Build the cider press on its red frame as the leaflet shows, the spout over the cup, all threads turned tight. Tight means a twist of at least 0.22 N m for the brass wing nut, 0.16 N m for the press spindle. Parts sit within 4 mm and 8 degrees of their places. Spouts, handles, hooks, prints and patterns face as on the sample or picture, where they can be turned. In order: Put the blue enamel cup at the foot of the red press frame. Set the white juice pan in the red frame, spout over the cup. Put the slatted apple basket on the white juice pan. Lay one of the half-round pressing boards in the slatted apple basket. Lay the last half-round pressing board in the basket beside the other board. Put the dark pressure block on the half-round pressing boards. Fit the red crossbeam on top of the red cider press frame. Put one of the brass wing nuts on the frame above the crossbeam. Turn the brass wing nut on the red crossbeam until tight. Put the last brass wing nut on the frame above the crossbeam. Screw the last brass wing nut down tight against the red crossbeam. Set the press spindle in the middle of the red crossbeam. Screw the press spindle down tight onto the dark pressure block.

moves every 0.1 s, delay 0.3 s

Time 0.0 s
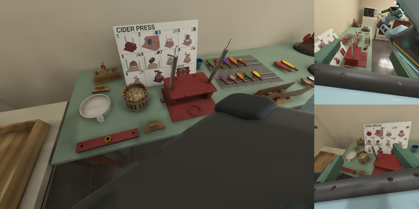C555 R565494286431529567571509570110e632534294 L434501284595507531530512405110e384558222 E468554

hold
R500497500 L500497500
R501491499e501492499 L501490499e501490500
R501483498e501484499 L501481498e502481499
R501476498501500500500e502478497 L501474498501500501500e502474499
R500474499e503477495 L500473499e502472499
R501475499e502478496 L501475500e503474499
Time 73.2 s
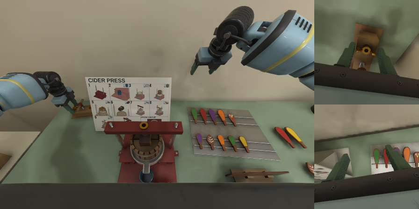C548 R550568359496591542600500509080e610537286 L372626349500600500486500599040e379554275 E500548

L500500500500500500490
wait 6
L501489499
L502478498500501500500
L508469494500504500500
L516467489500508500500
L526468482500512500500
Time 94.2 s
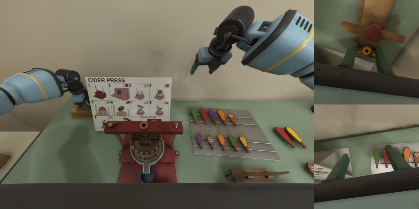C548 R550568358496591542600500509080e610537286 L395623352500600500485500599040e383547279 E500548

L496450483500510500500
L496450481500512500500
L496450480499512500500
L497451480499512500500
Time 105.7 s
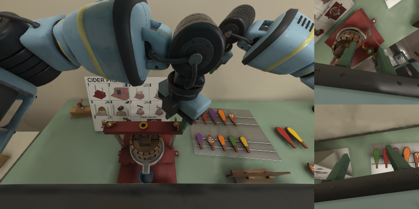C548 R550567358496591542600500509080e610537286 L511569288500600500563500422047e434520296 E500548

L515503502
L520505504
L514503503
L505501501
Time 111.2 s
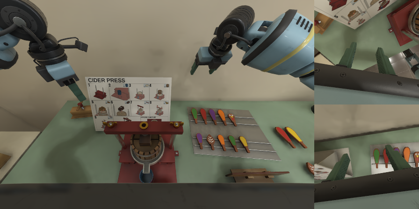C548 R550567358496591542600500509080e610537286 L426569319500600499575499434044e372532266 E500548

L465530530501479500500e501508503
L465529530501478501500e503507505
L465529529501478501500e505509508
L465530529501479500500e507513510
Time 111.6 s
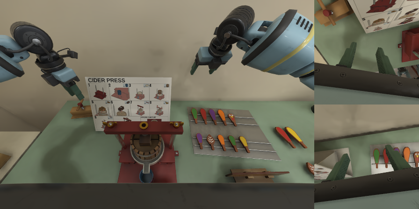C548 R550567358496591542600500509080e610537286 L410582331501600499592499462044e371537266 E500548

L466530529500479500500e511514514
L468529528500480500500
L475532522501485500500
L483531516501490500500
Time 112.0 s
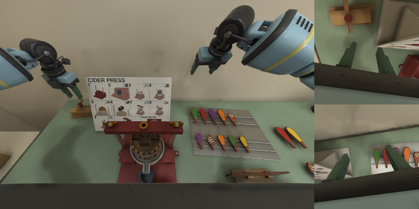C548 R550567358496591542600500509080e610537286 L394595343500600500600500493044e374542271 E500548

L492527509501495500500
L498520504501498500500
L501511501
hold
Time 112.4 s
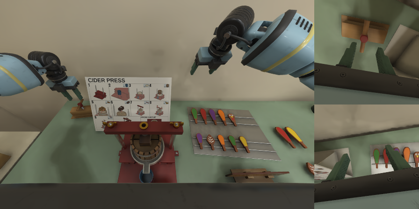C548 R550568358496591542600500509080e610537286 L384608351501600499599499514044e379547275 E500548

hold
hold
L498509499500499501500
L497517497
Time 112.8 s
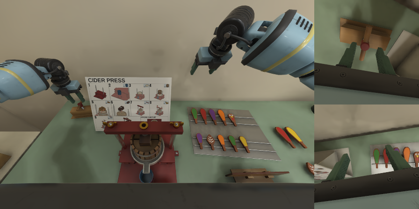C548 R550567358496591542600500509080e610537286 L384612352501600500599499515044e379549275 E500548

L497520497
L499516499
L500510500
hold
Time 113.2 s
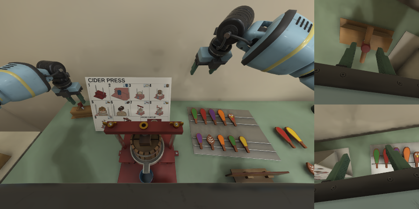C548 R550568358496591542600500509080e610537286 L384617351500600500599500516044e379551275 E500548

hold
L500500500500500500460
L500500500500500500460
L500500500500500500460
L500500500500500500471
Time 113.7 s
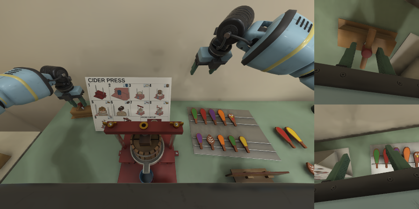C548 R550568358496591542600500509080e610537286 L383620351500600500599500516044e379552275 E500548

hold
hold
hold
hold
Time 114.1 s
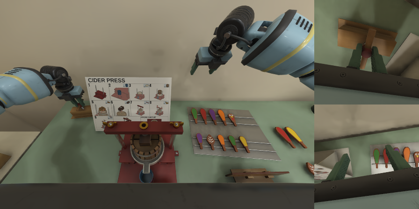C548 R550568358496591542600500509080e610537286 L383620351500600500599500516020e379552275 E500548

L500490500
L500479500
L500468500
L501464499
L504461496500502500500
L509461492500506500500
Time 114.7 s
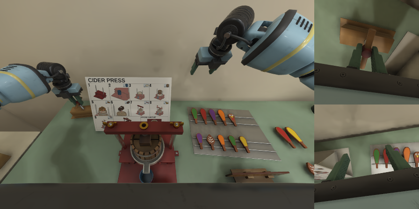C548 R550568358496591542600500509080e610537286 L383613351500600500599500516020e378549275 E500548

L516462484500511500500
L523465477499515500500
L528467472499517500500e488484484
L530467471499518500500e490486486
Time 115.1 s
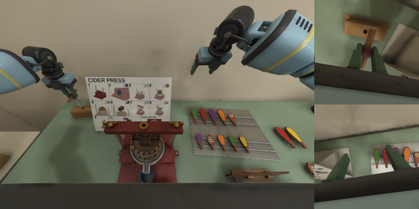C548 R550568358496591542600500509080e610537286 L387596347499600501600500507020e375543271 E500548

L531467470499519500500e492489488
L531468470499520499500e494489490
L531467470499520499500
L531468469499519500500
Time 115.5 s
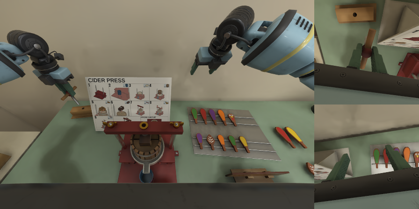C548 R550568358496591542600500509080e610537286 L400582335499600500598501480020e370537265 E500548

L532468469499519500500
L532467470500520499500
L532468470500520499500
Re500499500 L533469470499520500500e506481503
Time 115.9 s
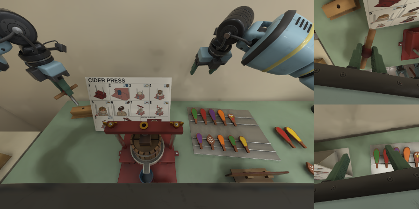C548 R550568359496591542600500509080e610537286 L413568322499600500588501453020e369532263 E500548

L535470472499520500500e510476505
L538472473499520500500e512474506
L542476474499521500500e516472508
L544480476499521500500e520476513
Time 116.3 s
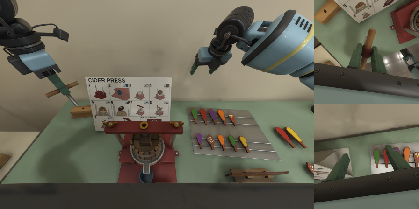C548 R550567358496591542600500509080e610537286 L427555310500600501571501430020e372525263 E500548

L547485479499521500500e524481518
L549488481500521499500e527482519
L551492484500521499500
L552495486500520499500
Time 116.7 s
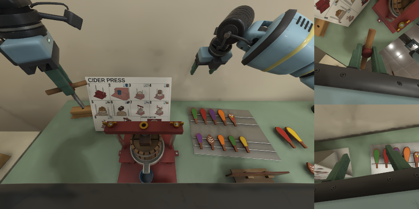C548 R550567358496591542600500509080e610537286 L446546299499600500546500411020e380514269 E500548

L552498488499519500500
L552500489499519500500
L549501489500518500500e541491518
L544502490500516499500e538491513
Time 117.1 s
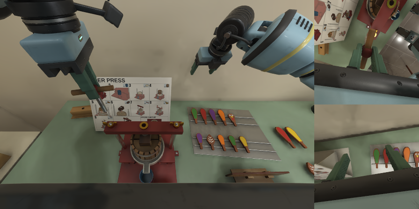C548 R550568358496591542600500509080e610537286 L468543293500600500517500401020e396508279 E500548

L533507493500512499500
L523513495500508499500
L512516498500505500500
L504515499
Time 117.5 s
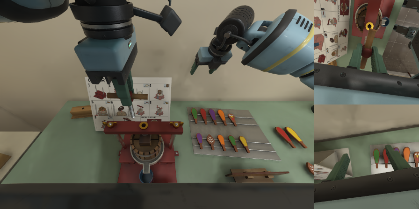C548 R550568359496591542600500509080e609537286 L487545289500600500493500400020e412506286 E500548

L501510500
hold
hold
hold
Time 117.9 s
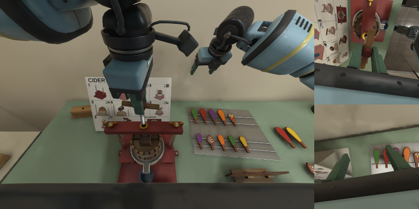C548 R550568358496591542600500509080e610537286 L490551289500600500489500401020e415508288 E500548

L499501500
L499503500
L499505501
L499505501
L499504500
L500504500
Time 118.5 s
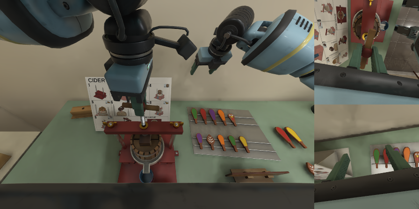C548 R550568358496591542600500509080e610537286 L490552289500600500489500401020e415509288 E500548

L500505500
L500506500
L500506500
L500506500
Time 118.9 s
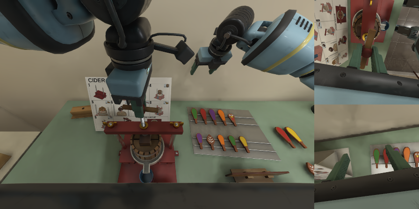C548 R550568358496591542600500509080e610537286 L490554289500600500489500401020e414510289 E500548

L500505500
L500505500
L500505500
L500506500
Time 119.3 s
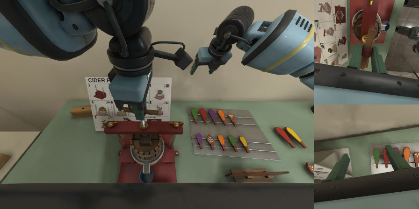C548 R550568358496591542600500509080e610537286 L490557289500600500489500401020e414511289 E500548

L500506500
L500505500
L500505500
L500505500
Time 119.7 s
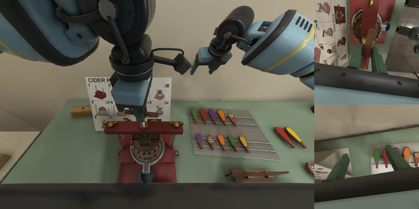C548 R550568358496591542600500509080e610537286 L490559289500600500489500401020e414513290 E500548

L500505500
L500505500
L500506500
L500505500
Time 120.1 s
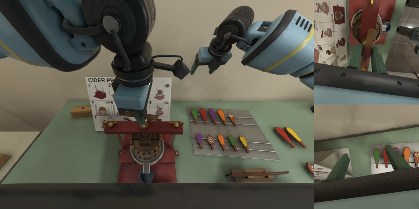C548 R550568358496591542600500509080e610537286 L490562289500600500489500401020e414514290 E500548

L500500500
hold
hold
hold
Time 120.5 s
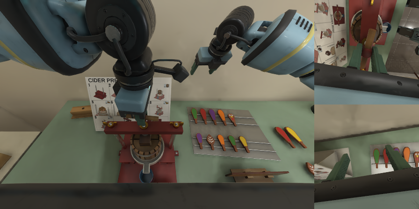C548 R550568359496591542600500509080e610537286 L490563289500600500489500401020e414515291 E500548

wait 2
L500500500500514500500
L500500500500529500500
L500500500500541500500
L500500500499548500500e501511505
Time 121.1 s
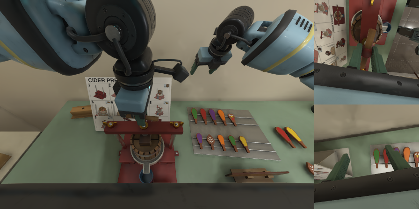C548 R550568358496591542600500509080e610537286 L490563289500600500487500401020e414515291 E500548

L500500500499548500500
L500500500499542500540
L500500500500525500540
L500500500500509500540
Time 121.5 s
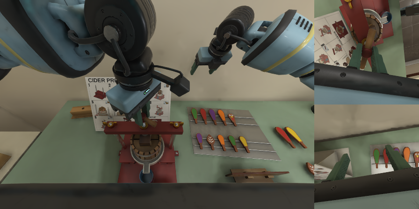C548 R550567358496591542600500509080e610537286 L490563289500600500431500427020e414520293 E500548

L500500500500502500540
hold
hold
hold
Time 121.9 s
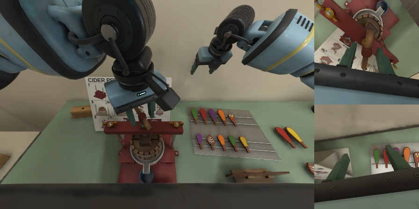C548 R550567358496591542600500509080e610537286 L490563289500600500412500452057e415522293 E500548

hold
L500500501
L501500510
L503500520500499500500
L504500525499497500500
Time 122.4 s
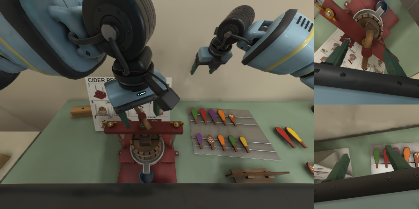C548 R550567358496591542600500509080e610537286 L490563289500600500412500452076e415522293 E500548

L506500526500495500500
L514501524500493500500
L523501519500492500500
L528501507501492500500
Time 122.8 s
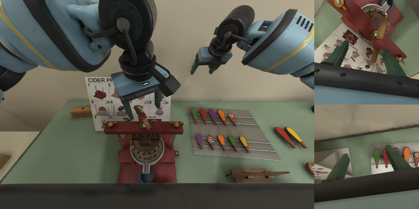C548 R550567358496591542600500509080e610537286 L492563299500600500414500449076e417523294 E500548

L528500493501492500500e526492502
L524500482501492500500e519491500
L517500475500492500500e515491499
L503500472500492500500e502493498
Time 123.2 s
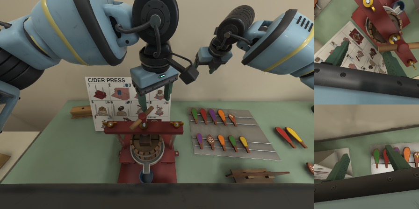C548 R550567358496591542600500509080e610537286 L502563302500600500421500439076e427522296 E500548

L489501474500491500500
L477500481500491499500
L469501489500492500500
L467500503500492500500
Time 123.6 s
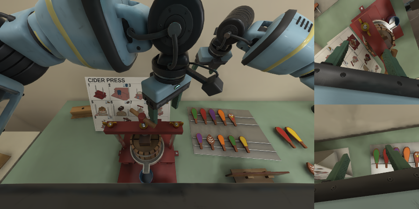C548 R550567358496591542600500509080e609537286 L504563291500600500429500429075e429519295 E500548

L470500516499492500500
L476500527499492500500
L483501530500492500500
L492501519
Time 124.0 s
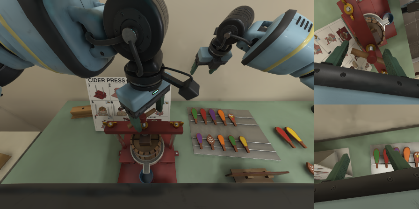C548 R550568358496591542600500509080e610537286 L491563292500600500438500421076e416520293 E500548

L498500507
hold
hold
L500500500
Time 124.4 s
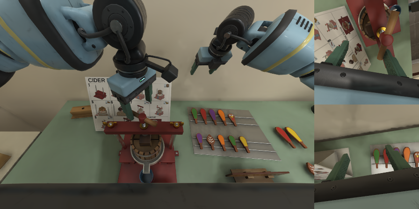C548 R550568358496591542600500509080e610537286 L487564300501600500444500417076e412522292 E500548

hold
L504500506500498500500
L511500518500494500500
L519501520500492500500
L526501511500492500500
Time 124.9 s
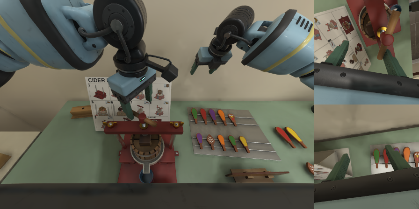C548 R550567358496591542600500509080e610537286 L487563301500600500445500417076e412522293 E500548

L529501499500492500500
L528500489501492500500e524491502
L520500480501492500500
L507500472500492500500
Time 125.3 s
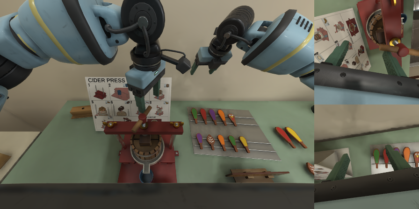C548 R550568358496591542600500509080e610537286 L497564305500600499455499411076e422521295 E500548

L493500471500491500500
L481501475500491500500
L472501484500492500500
L466500497499492500500
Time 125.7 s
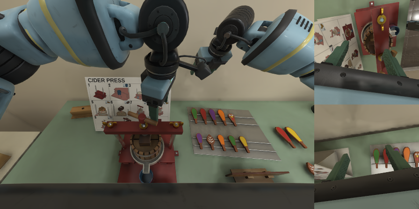C548 R550568358496591542600500509080e610537286 L501564295500600500467500406075e425518294 E500548

L465500509499492500500
L469500519500492500500
L480501526500492500500
L494501531500492500500e496501499
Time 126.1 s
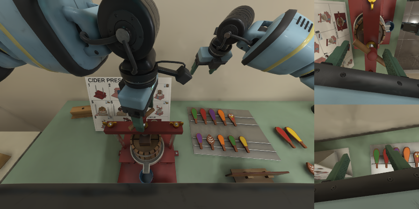C548 R550567358496591542600500509080e610537286 L488564293500600500479500402076e412519292 E500548

L508501528500492500500
L520500520500492500500
L528501510500492500500
L531500501501492500500
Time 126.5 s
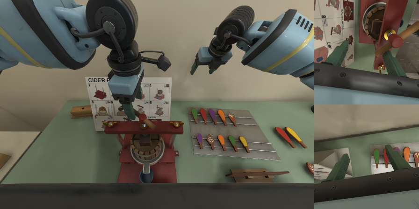C548 R550567358496591542600500509080e610537286 L484564304500600500491500400076e409520291 E500548

L526500490501491500500
L517500477500491500500
L505501470500492500500
L493500469500492500500
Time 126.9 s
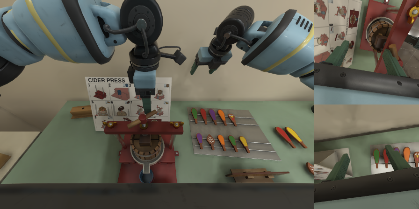C548 R550568358496591542600500509080e610537286 L496565305500600500503500400076e420519294 E500548

L480500475500492500500
L469500484500492500500
L464501494500492500500e464499488
L465501505499492500500
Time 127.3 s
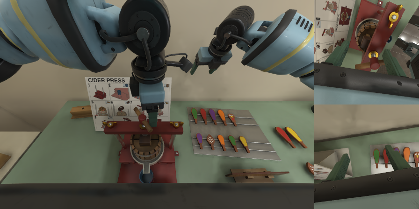C548 R550568358496591542600500509080e609537286 L494565294500600500516500401075e417517292 E500548

L472500516499492500500
L482500526500492500500
L496500529500492501500
L511501526500492501500
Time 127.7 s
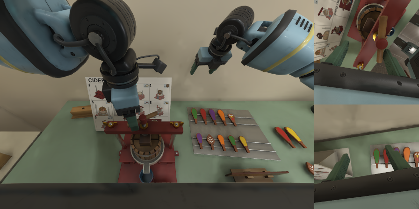C548 R550568359496591542600500509080e610537286 L480565295501600500528499404076e404518288 E500548

L522501520500492500500
L528501512501491500500
L528500501501491500500
L525500487500492500500
